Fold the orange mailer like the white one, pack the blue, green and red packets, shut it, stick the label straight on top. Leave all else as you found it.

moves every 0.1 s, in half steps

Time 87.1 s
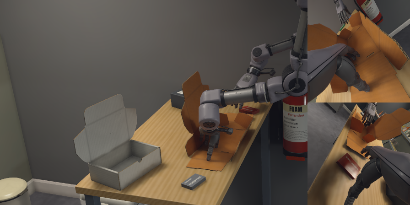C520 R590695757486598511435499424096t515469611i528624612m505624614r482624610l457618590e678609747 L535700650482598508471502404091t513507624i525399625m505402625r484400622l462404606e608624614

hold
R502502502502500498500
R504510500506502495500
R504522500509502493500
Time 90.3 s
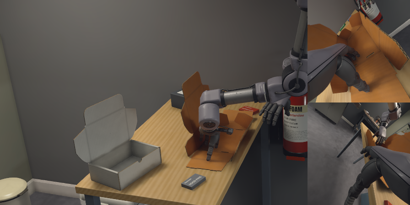C520 R616700706484599497433487427096t515469611i528623612m505624613r482624610l457618590e698605708 L535700650482598508471503404092t513507624i525399625m505402625r484400622l462404606e607624614

R479516412481498510500
R476514424481498510500
R473510453487498507500
R467504487492498505500
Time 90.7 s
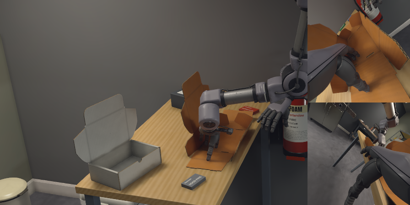C520 R610703692478597486435475428096t515469611i528623612m505624613r482624610l457618590e692609698 L535700650482598508471502404091t513507624i525399625m505402625r484400622l462404606e607624614

R465500512
R466500518
R468502517
R472500517
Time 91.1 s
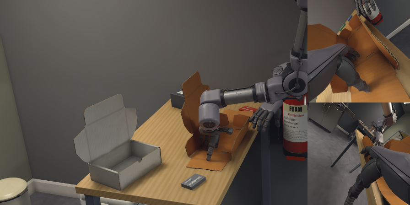C520 R601703695477596485436474428096t515469611i528623612m505624613r482624610l457618590e687613701 L535700650482598508471503404092t513507624i525399625m505402625r484400622l462404606e607624614

R483500512
hold
R512500497
R525500491
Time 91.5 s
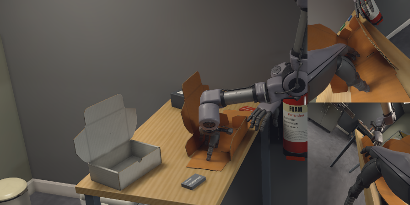C520 R601703695477596485436474428096t515469611i528623612m505624613r482624610l457618590e686614701 L535700650482598508471503404092t513507624i525399625m505402625r484400622l462404606e608624614

R533502489
R533500489
R521500492
hold
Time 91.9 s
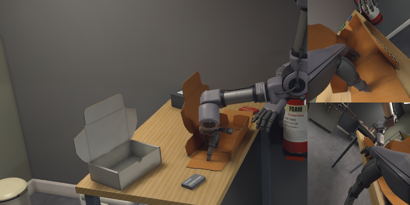C520 R606703693477596485436474428096t515469611i528623612m505624613r482624610l457618590e689611699 L535700650482598508471503404092t513507624i525399625m505402625r484400622l462404606e607624614

R504500502
hold
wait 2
R508498517504500500500
R512494537510500497500
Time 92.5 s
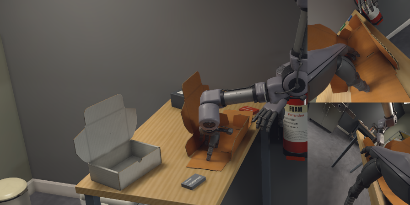C520 R606703694477596487436475428096t515469611i528623612m505624613r482624610l457618590e690611700 L535700650482598508471502404092t513507624i526399625m505402625r484400622l462404606e608624614

R509488563516500496500
R499482587520500496500
R486478598517500494500
R472478597515500492500
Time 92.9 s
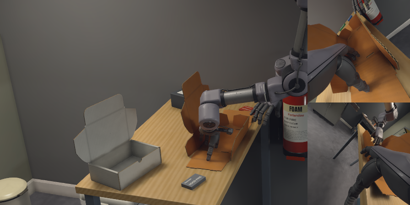C520 R606699711481598498435486425096t515469611i528623612m505624613r482624610l457618590e692610710 L535700650482598508471503404092t513507624i525399625m505402625r484400622l462404606e607624614

R462476596515500492500
R461478593513502493500
R462478594511502493500
R464478598510500495500
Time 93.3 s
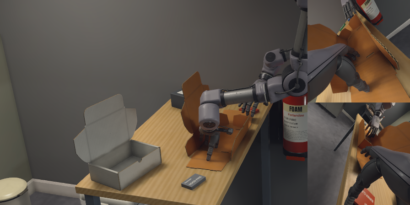C520 R597694732486599508434497425096t515469611i528623612m505624613r482624610l457618590e687612726 L535700650482598508471503404092t513507624i525399625m505402625r484400622l462404606e607624614

R470480600510500495500
R476482597510502495500
R482492582508500497500
R491508563506500497500
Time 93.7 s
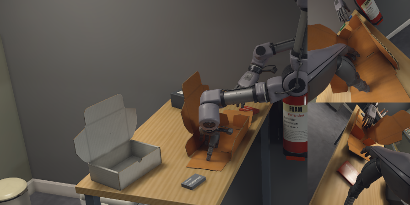C520 R591691753489599514434503425096t515469611i528623612m505624613r482624610l457618590e681610744 L535700650482598508471503404092t513507624i525399625m505402625r484400622l462404606e607624614

R498530534
R501544508
R496536484496498504500
R491516473491498509500
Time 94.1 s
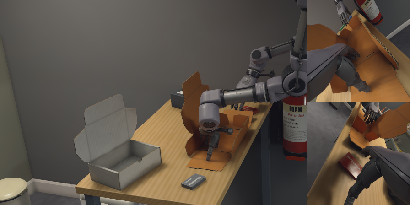C520 R589698755489598513434503425096t515469611i528623612m505624613r482624610l457618590e676612743 L535700650482598508471502404092t513507624i526399625m505402625r484400622l462404606e607624614

R489496471485496512500
R489486469483496514500 Lt502496501i500503501
R487486467489498509500
R486494461498500502500 Lt502496501
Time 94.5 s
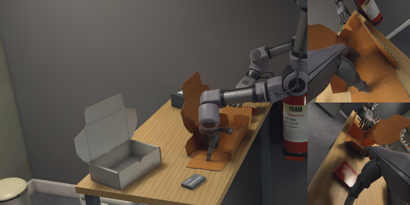C520 R586696748480598503436489424096t515469611i528622613m505624613r482624610l457618590e676612743 L535700650482598508471503404092t513507624i525399625m505402625r484400622l462404606e607624614

R489506467507500493500i500502499m500501500
R495518474511502489500i500501500 Lt502495501i500503501
R499516486509502491500
R502504498
